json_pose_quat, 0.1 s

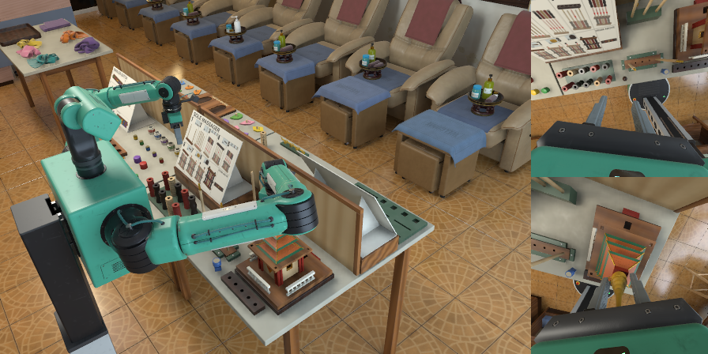R 577 -106 1106, 0 0 -100, 51 -86 0, 38. L 445 362 1277, 0 0 -100, -29 -96 0, 46. Base. Camera -96 -1175 2166, 42 71 -57, 83 -55 -7
{"right": {"position": [0.577, -0.106, 1.106], "rotation": [0.002, -0.964, -0.265, 0.000], "gripper": 0.038}, "left": {"position": [0.445, 0.362, 1.277], "rotation": [0.001, -0.989, 0.146, 0.001], "gripper": 0.046}, "base": [0.000, 0.000, 0.000]}

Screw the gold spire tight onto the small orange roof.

{"right": {"rotation": [0.002, -0.957, -0.291, 0.001], "gripper": 0.019}}
